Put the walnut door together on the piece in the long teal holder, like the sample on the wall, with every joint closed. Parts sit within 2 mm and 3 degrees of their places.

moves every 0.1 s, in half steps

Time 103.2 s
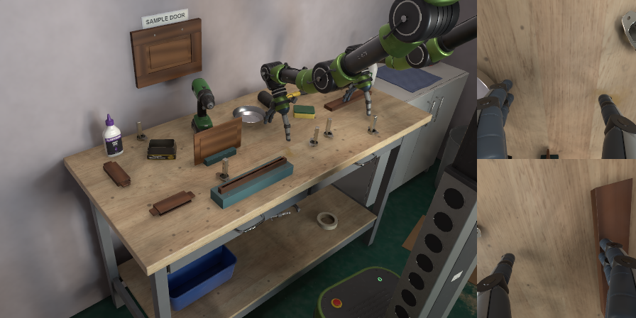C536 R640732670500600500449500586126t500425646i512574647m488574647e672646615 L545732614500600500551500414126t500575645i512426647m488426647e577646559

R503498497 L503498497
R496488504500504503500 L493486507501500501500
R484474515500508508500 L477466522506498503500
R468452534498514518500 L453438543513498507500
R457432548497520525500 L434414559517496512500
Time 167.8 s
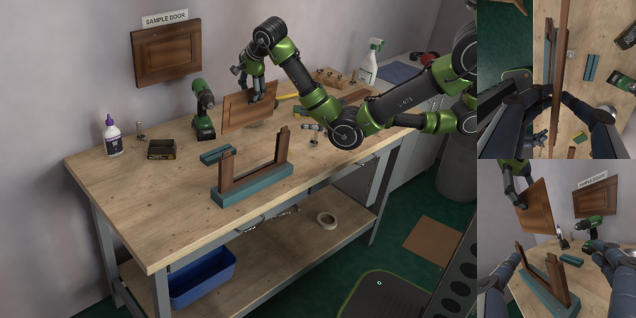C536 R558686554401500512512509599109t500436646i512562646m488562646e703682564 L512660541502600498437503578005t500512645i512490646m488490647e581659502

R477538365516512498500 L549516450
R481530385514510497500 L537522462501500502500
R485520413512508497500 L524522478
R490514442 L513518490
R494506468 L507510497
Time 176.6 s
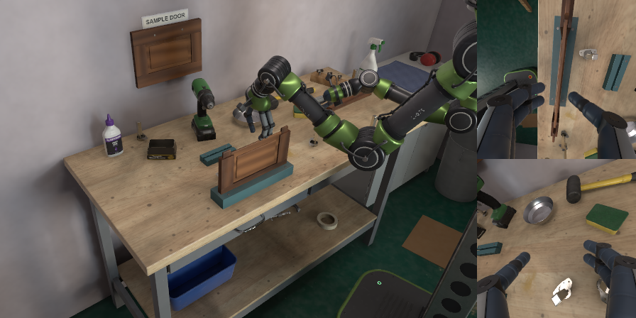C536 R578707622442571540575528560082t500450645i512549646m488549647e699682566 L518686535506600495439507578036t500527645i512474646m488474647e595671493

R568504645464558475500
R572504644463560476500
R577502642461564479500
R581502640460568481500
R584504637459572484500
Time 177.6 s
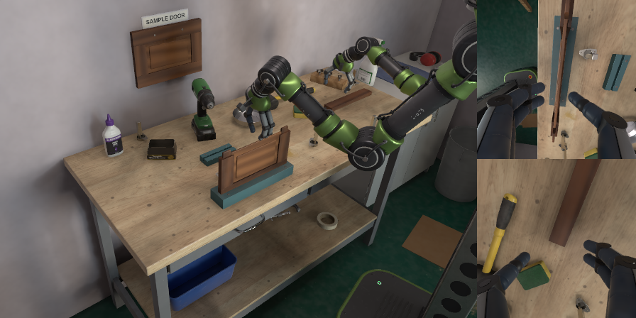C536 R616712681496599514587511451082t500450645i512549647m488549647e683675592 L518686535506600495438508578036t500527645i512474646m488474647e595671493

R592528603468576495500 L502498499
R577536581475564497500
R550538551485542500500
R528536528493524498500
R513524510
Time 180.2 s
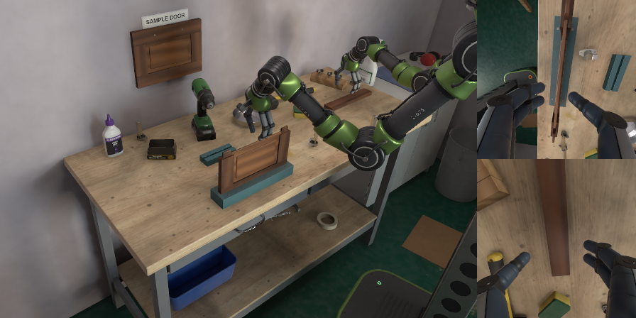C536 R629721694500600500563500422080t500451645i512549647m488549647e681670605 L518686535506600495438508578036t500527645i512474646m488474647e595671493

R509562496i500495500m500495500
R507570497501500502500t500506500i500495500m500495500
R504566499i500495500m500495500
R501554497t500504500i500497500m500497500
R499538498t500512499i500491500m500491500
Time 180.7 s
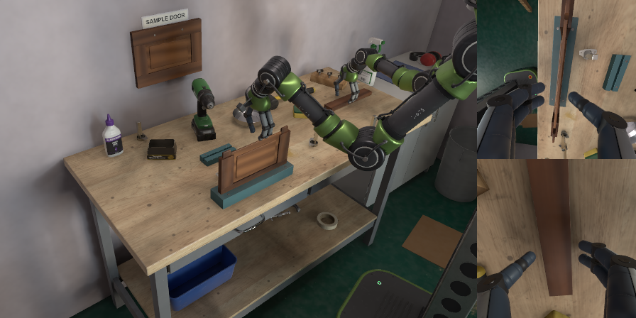C536 R630735694500600500563500422065t500459645i512541646m488541646e682670604 L518686535506600495438508578036t500527645i512474646m488474647e595671493

R501524497t500504500i500497500m500497500
R501512497t500497500i500499500m500499500
Ri500502500m500502500
Ri500502500m500502500
hold
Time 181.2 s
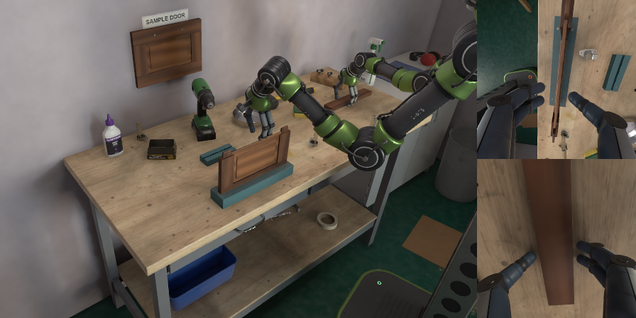C536 R630738694500600500563500422063t500459645i512539646m488539646e682670604 L518686535506600495438508578036t500527645i512474646m488474647e595671493

R502498499
hold
Rt500505500i500495500m500495500
R502498499
R502498499502502499500t500505500i500495500m500495500
Rt500505500i500495500m500495500
Rt500505500i500495500m500495500
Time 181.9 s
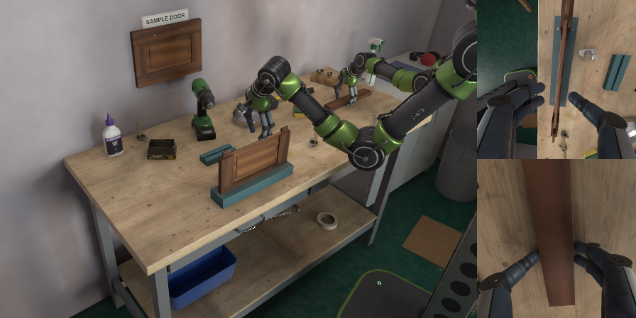C536 R630738694500600500562500422050t500466645i512533647m488533647e682670604 L518686535506600495438508578036t500527645i512474646m488474647e595671493

R501498497500500500500t500505500i500495500m500495500
Rt500501500i500499500m500499500
Rt500512497i500491498m500491498
Rt500525492i500481495m500480495
R502498499t500535486i500472491m500472491
Rt500533486
Rt500533487i500471491m500471491
R501496497 Lt500505500i500495500m500495500
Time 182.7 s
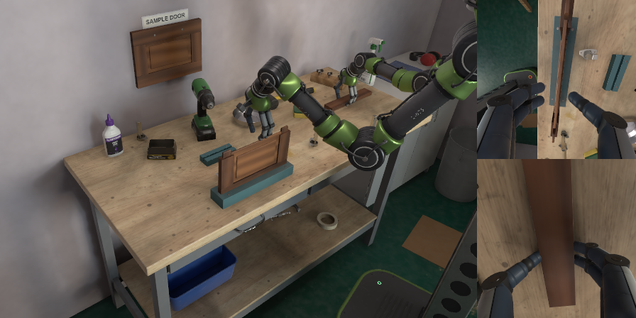C536 R630738694500600500562500422043t500470644i512531646m488531646e682670604 L518686535506600495438508578036t500527645i512474646m488474647e595671493

R501484497
R501466497
R502438499
R501416497 L503498503
R493406494502496495500 L515490522501504504500
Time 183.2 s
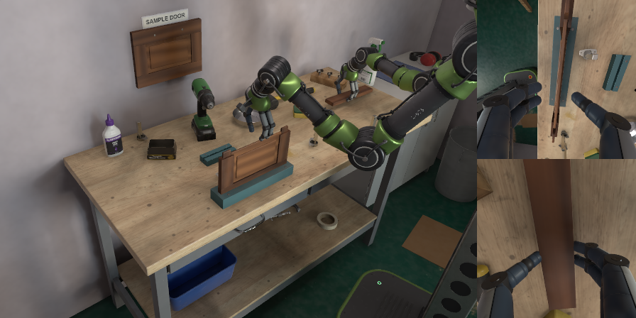C536 R630730694500600500562500422043t500470644i512531647m488531646e682671604 L518686535506600495438508578045t500532645i512469646m488469647e595671493

R482404486508488488500 L527478547502510510500
R458398469518474474500 L545466575504516516500
R435390450530460460500 L554458595505518519500
R416390430541448447500 L563452604508520520500
R407396412549442438500 L568450607511520523500
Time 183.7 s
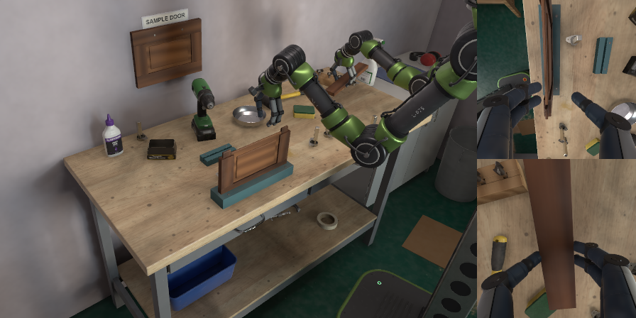C536 R621709688518597517577497436043t500470644i512531647m488531646e676671599 L527679551495600498446499584045t500532645i512469646m488469647e600671499

R406412397556436429500 L572448607514522525500
R406430387557434422500 L577446607515522526500
R414450379559432416500 L579446608515522526500
R419462377561432414500 L580448606517520526500
R427472374560434412500 L581454601516520524500
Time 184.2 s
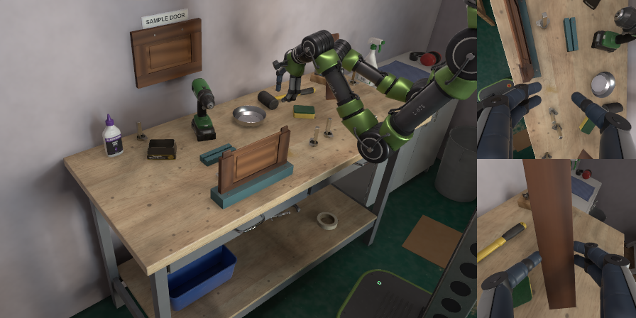C536 R602694666543559568590467471043t500470644i512531647m488531646e668674583 L542668574477597510462482591045t500532645i512469646m488469647e608673505

R432476370562434413500 L582456599518520523500
R433478363563438415500 L585458596518520523500
R434476360566440416500 L589458594518520523500
R436472360566446422500 L588464592518520523500
R438468363565452429500 L581472586517518521500
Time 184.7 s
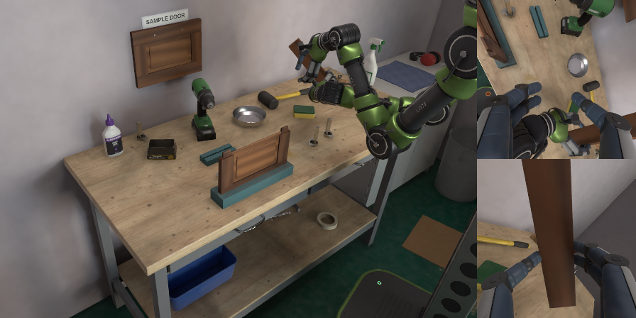C536 R586687638521495598565426482043t500470644i512531647m488531646e672677568 L559659596463589525480466592045t500532645i512469646m488469647e616673510

R445470378556460441500 L562490570515514516500
R454472395548468453500 L539504551510510509500
R469480422536478466500 L517514532506506504500
R479484446524484480500 L503516518
R488490470513492490500 L499510509503502501500
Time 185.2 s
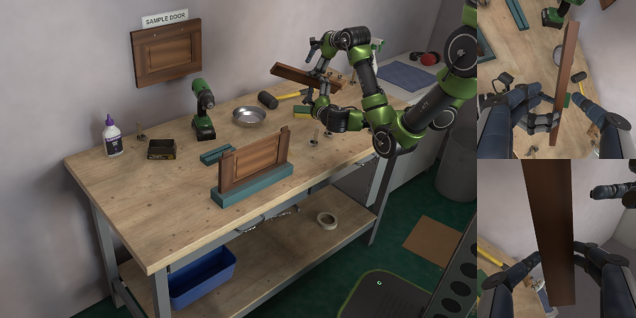C536 R577682618493462592543416469043t500470644i512531647m488531646e674678563 L567659607459585534489459590045t500532645i512469646m488469647e621674511

L501506502
hold
R504498499
hold
hold
hold
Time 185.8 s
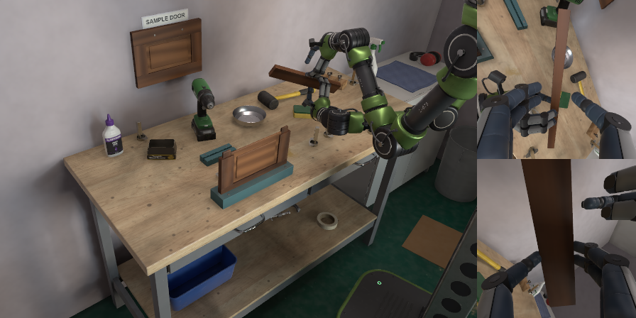C536 R576681615489459590542416466043t500470644i512531647m488531646e675678563 L567661607459584535490458590045t500532645i512469646m488469647e621674510

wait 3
L498512505497498499500t500495500i500504500m500505500
L493526514496498500500
L486540518495498498500t500495500i500504500m500505500
L482546520t500495500i500504500m500505500
L481544518t500495500i500504500m500505500
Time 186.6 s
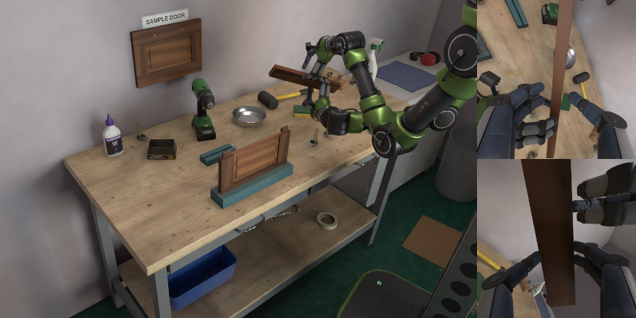C536 R576681615490459590542416466043t500470644i512531647m488531646e675678563 L564666610459586532488460591035t500526645i512474646m488475647e620673511

L484538515t500495500i500504500m500505500
L488528509t500495500i500504500m500505500
L491520506t500495500i500504500m500505500
Lt500495500i500504500m500505500
Lt500495500i500504500m500505500
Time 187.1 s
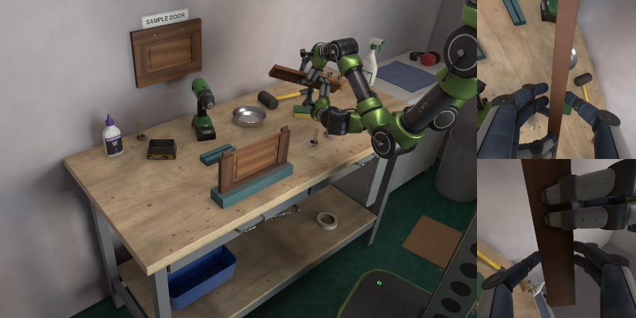C536 R576681615490459590542416466043t500470644i512531647m488531646e675678563 L562673613460586532488460591022t500519645i512479646m488482647e620674511

Lt500495500i500504500m500505500
Lt500500501i500504500m500501500
Lt500501500i500504501
Rt500532488i500471490m500471490 Li500504500
Li500505500
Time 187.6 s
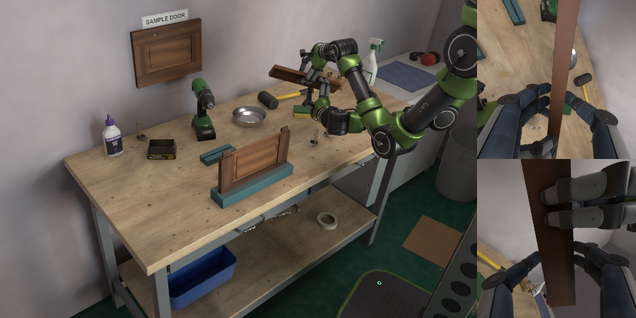C536 R576681615489459590542416466043t500470644i512531647m488531646e675678563 L561673613459586532488460591017t500517646i512484647m488484647e620674511

Lt500491497i500505498m500506498
Lt500478490i500514494m500516493
Lt500468482i500522489m500524489
Lt500468480i500525487m500526487
Lt500469481
